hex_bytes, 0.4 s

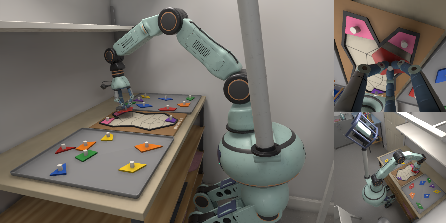R -226 338 1094, 14 98 -12, 53 3 84, 8, tips 0 -12 146, 10 6 146, -11 6 146. Base. Camera 404, -1 33 95, 100 4 0

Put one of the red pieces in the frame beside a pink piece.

82B82D8847F97F781CFFF8007E780C82580E81A7DA818819800800800
